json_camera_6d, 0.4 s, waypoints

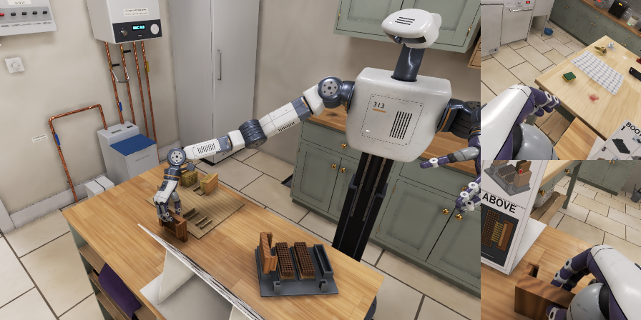R -249 211 1095, 25 92 32, -62 40 -68, 16, tips 15 30 124, 24 61 125, 6 62 125, -10 41 65, -22 39 59. L 448 49 651, -84 49 24, -17 -65 74, 96, tips 15 12 123, 21 -106 124, 4 -106 125, -13 -107 122, -28 -104 102. Base. Camera 867, 3 -85 -53
{"right": {"position": [-0.249, 0.211, 1.095], "rotation": [0.748, 0.028, -0.663, -0.616, 0.401, -0.678], "gripper": 0.016, "thumb": [0.015, 0.030, 0.124], "index": [0.024, 0.061, 0.125], "middle": [0.006, 0.062, 0.125], "ring": [-0.010, 0.041, 0.065], "little": [-0.022, 0.039, 0.059]}, "left": {"position": [0.448, 0.049, 0.651], "rotation": [-0.517, -0.583, -0.627, -0.170, -0.647, 0.743], "gripper": 0.096, "thumb": [0.015, 0.012, 0.123], "index": [0.021, -0.106, 0.124], "middle": [0.004, -0.106, 0.125], "ring": [-0.013, -0.107, 0.122], "little": [-0.028, -0.104, 0.102]}, "base": [0.000, 0.000, 0.000]}

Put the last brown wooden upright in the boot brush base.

{"right": {"position": [-0.248, 0.188, 1.080], "rotation": [0.749, 0.028, -0.663, -0.615, 0.401, -0.679], "gripper": 0.000, "thumb": [0.019, 0.060, 0.112], "index": [0.021, 0.046, 0.120], "middle": [0.005, 0.049, 0.119], "ring": [-0.010, 0.041, 0.061], "little": [-0.020, 0.040, 0.054]}, "left": {"position": [0.448, 0.049, 0.651], "rotation": [-0.517, -0.583, -0.627, -0.170, -0.647, 0.743], "gripper": 0.096, "thumb": [0.015, 0.012, 0.123], "index": [0.021, -0.106, 0.124], "middle": [0.004, -0.106, 0.125], "ring": [-0.013, -0.107, 0.122], "little": [-0.028, -0.104, 0.102]}, "base": [0.000, 0.000, 0.000]}
